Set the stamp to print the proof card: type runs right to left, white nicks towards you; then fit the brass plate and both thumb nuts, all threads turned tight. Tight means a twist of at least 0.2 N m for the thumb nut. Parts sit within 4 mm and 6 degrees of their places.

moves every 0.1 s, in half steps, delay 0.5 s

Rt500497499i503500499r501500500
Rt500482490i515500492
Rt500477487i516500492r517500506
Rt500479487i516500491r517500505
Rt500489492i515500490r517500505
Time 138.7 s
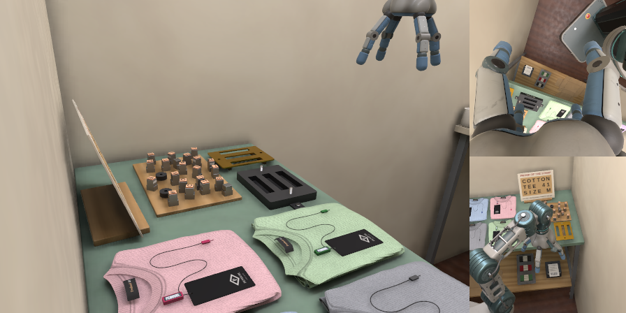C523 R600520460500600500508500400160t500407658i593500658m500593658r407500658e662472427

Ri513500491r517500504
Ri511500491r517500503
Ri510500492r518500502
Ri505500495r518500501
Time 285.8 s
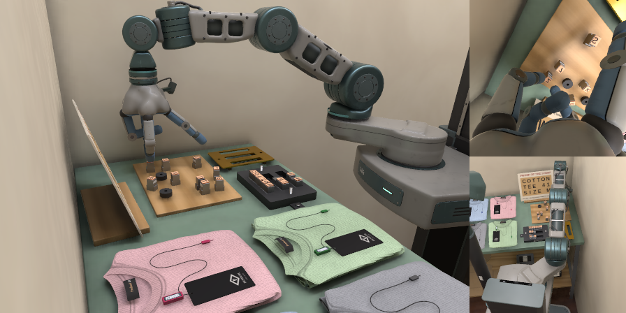C523 R452573435500600500529500404020t500480657i626500636m500520658r523500598e521505454

R498524498500502500500
R498528498
R500520500
R502510500
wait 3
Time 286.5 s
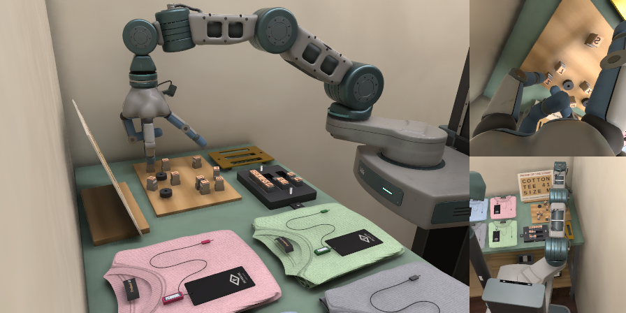C523 R452576435500600500529500404020t500480657i626500636m500520658r523500598e521506454

Rt500506500m500494500
hold
hold
hold
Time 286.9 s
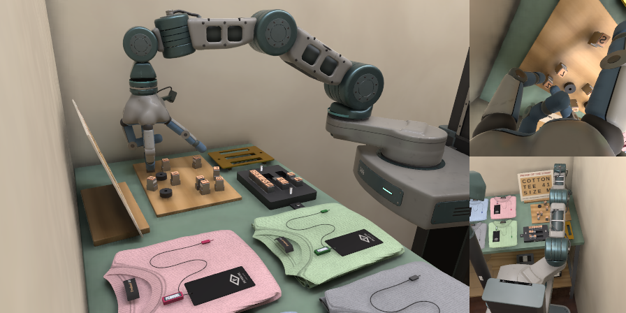C523 R452578435500600500528500404020t500480657i626500636m500520658r523500598e521507454

Rt500503500m500496499
Rt500504499m500495498
Rt500506499m500493497
Rt500506498m500492496
Rt500506497m500491495
Rt500506495
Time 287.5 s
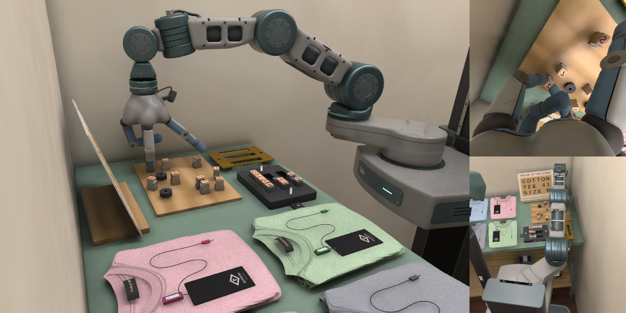C523 R452578435500600500528500404012t500485658i626500636m500516658r523500598e521507454

hold
hold
R500488502
R500474500
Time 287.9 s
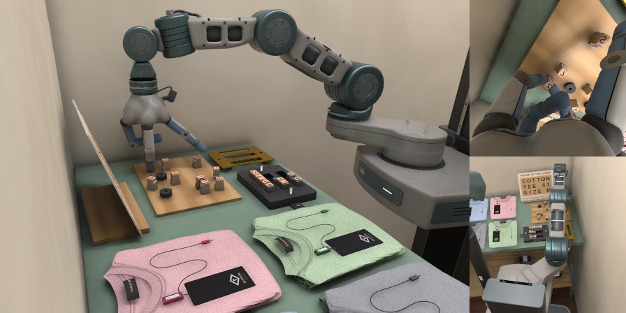C523 R452578435500600500528500404010t500486659i626500636m500515658r523500598e521507454

R500462500
R500460498
R496472499500502500500
R493488497500504500500
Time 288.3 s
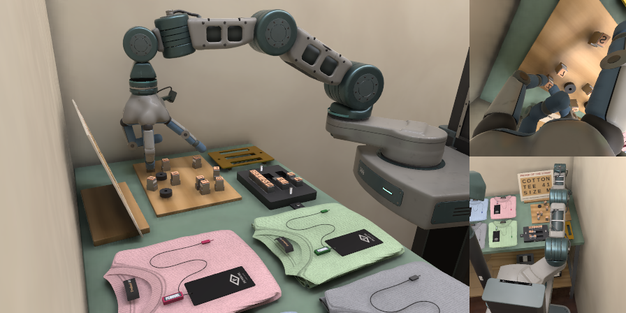C523 R452578435500600500528500404009t500487657i626500636m500515658r523500598e521507454

R493498495500504500500
R493504495500504500500
R495516497
R498528500e497516503
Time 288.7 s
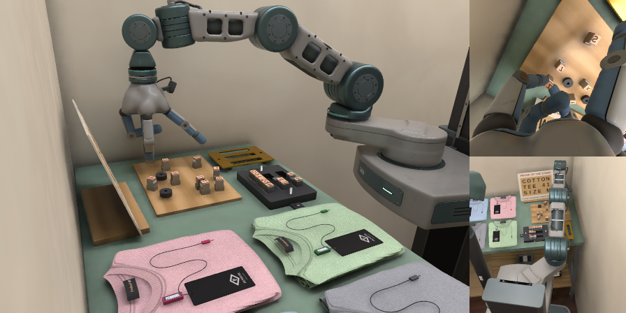C523 R452572435500600500528500404009t500487657i626500636m500515658r523500598e521505453

R500532502
R500528502
R500520498
R500514498
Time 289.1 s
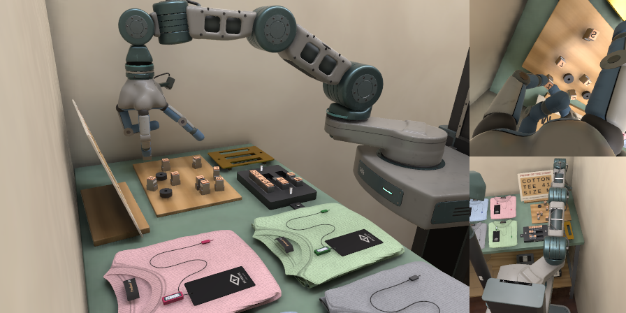C523 R450570434500600500526500403009t500487657i626500636m500515658r523500598e520505452

hold
hold
hold
Rt500492500m500507500
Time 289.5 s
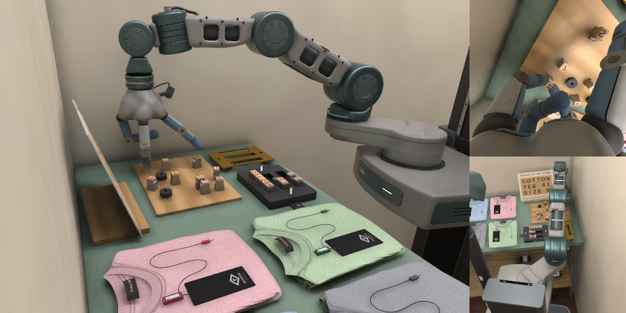C523 R450576434500600500525500403009t500487657i626500636m500515658r523500598e520508453

Rt500489500
Rt500490499
Rt500495500m500504500
Rt500502501m500500499
Rm500499500
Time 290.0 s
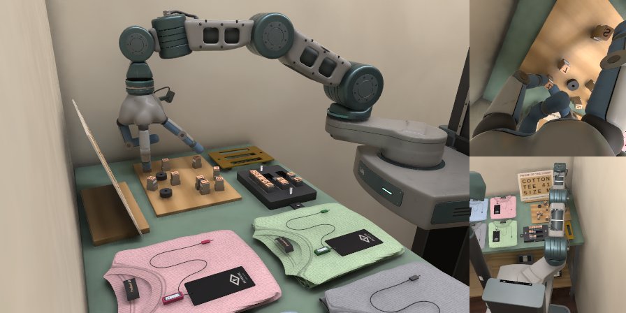C523 R450578434500600500525500403009t500487657i626500636m500515658r523500598e520508453

Rm500498500
hold
Rt500501500
hold
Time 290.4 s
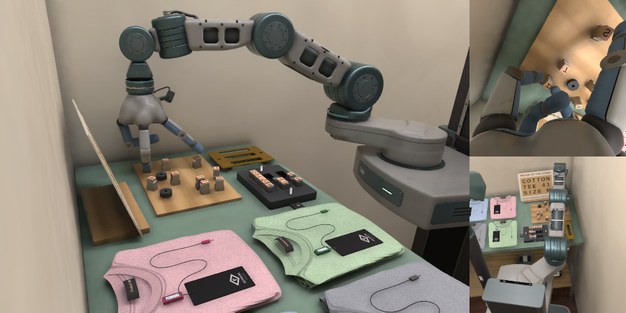C523 R450578434500600500525500403026t500476656i626500636m500522658r523500598e520508453

hold
hold
hold
hold
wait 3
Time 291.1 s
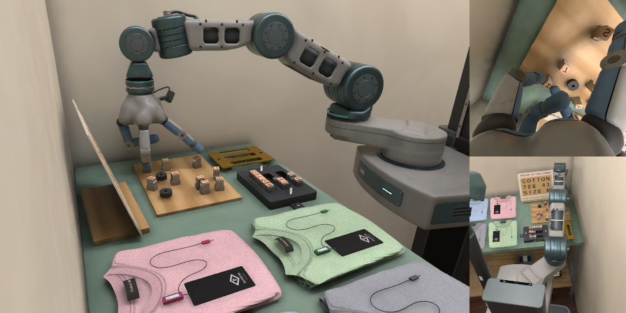C523 R450578434500600500525500403021t500480657i626500636m500520658r523500598e520508453

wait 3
R500484500
R500470500500504500500
R500468500500516500500
R500480500500532500500
R500488500500558500500
R500492500502580500500e501498494
R500494500502590500500
R500496500500592500500
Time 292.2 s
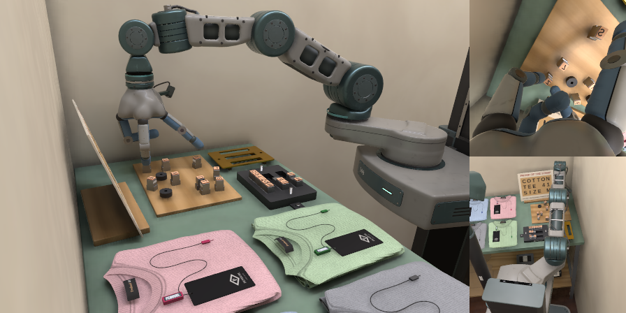C523 R450574434500600500523500403021t500480657i626500636m500520658r523500598e520507453

R500496500500594500500
R498498500500594500500
R498504500500594500500
R500506500500590500500
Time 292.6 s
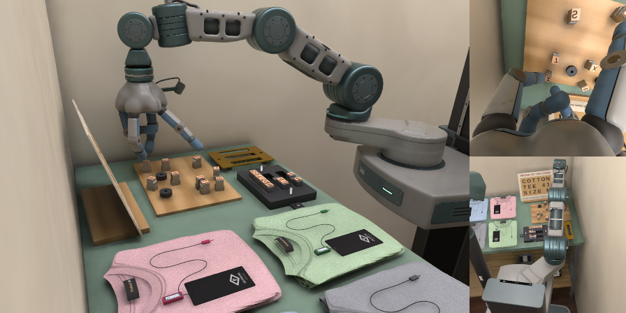C523 R450572434500600500477500403021t500480657i626500636m500520658r523500598e520506452

R500508500500570500500
R500510500500546500500
R500506502500522500500
hold
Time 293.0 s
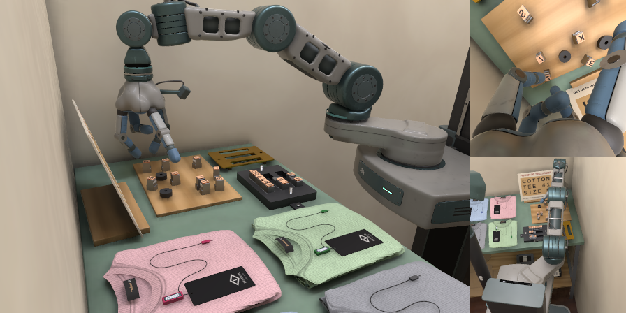C523 R450571434500600500421500439021t500480657i626500636m500520658r523500598e520505451

R500500500
Re500506502
hold
hold
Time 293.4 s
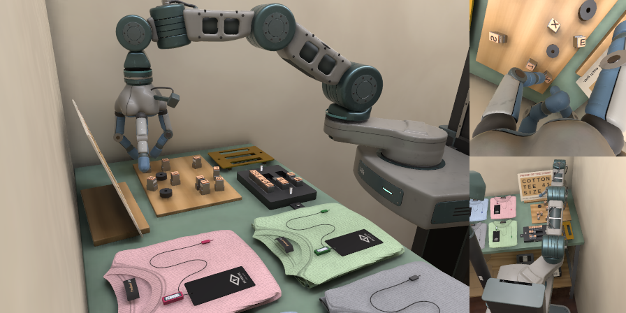C523 R450573434500600500402500480021t500480657i626500636m500520658r523500598e520504451

hold
hold
hold
R500502502
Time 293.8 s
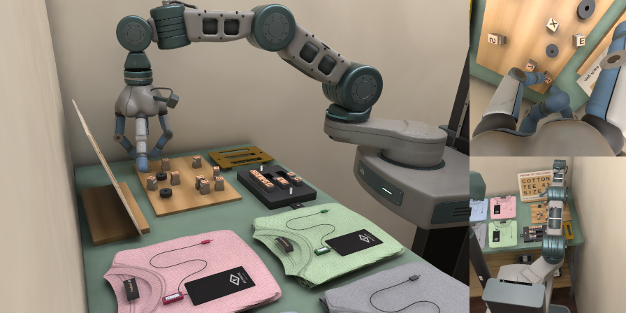C523 R450573434500600500402500480021t500480657i626500636m500520658r523500598e520504451

R500512502
R500524502
R500524500
R500518500
R500510500
hold
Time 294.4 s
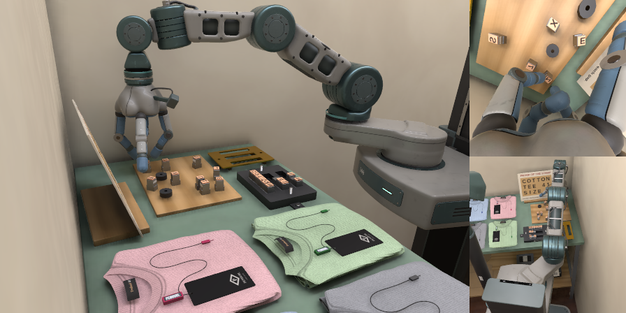C523 R450573435500600500402500480021t500480657i626500636m500520658r523500598e520505451

hold
hold
Rt500504500m500496500
hold
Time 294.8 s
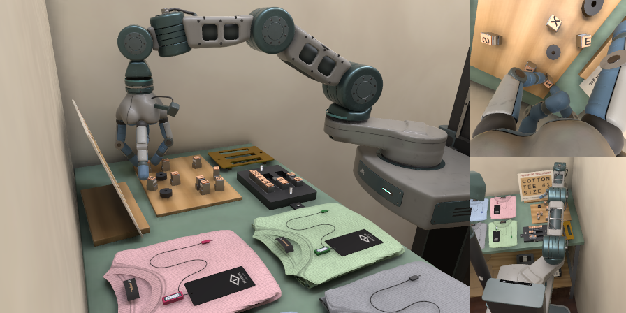C523 R450578435500600500402500480021t500480657i626500636m500520658r523500598e519506451

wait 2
Rt500501500m500498499
Rt500502500m500497499
Rt500503500m500496499
Rm500496499
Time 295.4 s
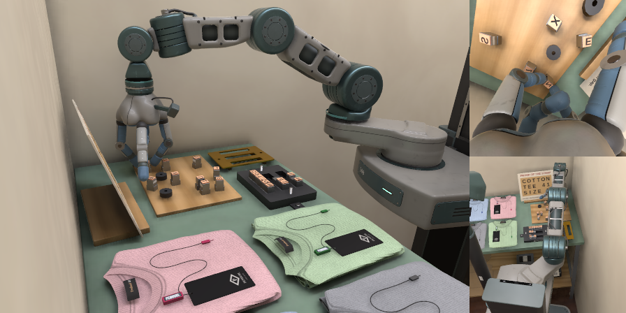C523 R450578435500600500402500480016t500483657i626500636m500518658r523500598e519506451

Rm500495498
Rt500503499
Rt500503498m500494497
hold
R500498500
R500488500
R500474500
R500464500
R504460499
R514468499500498502500
R530478497498496502500
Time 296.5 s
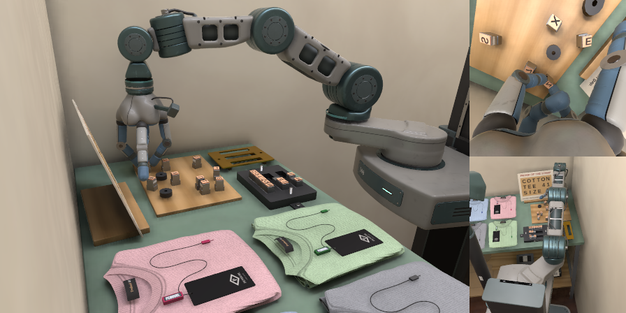C523 R450578435500600500402500480012t500484658i626500636m500516658r523500598e519506451

R558488495498494502500
R586490491498492502500e577448532
R610492488497492505500e597440538
R625494489497492505500e607440538
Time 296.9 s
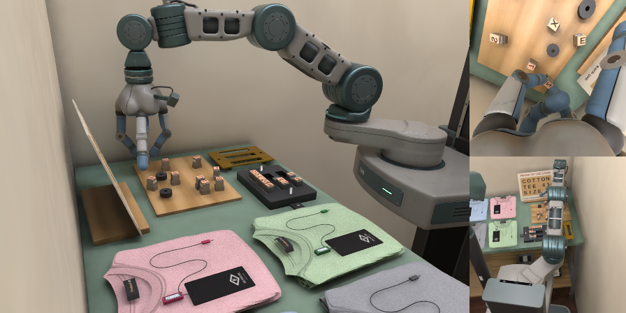C523 R450571435500600500402500480012t500484658i626500636m500516658r523500598e520504451

R630496488497490505500
R632496485498490502500
R632498485498490502500
R630502486498490502500
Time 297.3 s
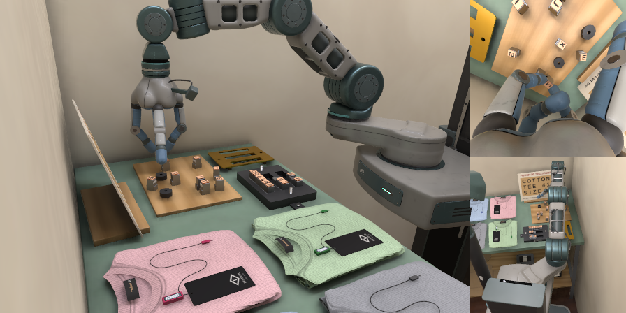C523 R461568433498600500403498476012t500484658i626500636m500516658r523500598e531495455

R630502488498490502500
R628504488497490503500
R618506488497490503500
R600506490498492502500
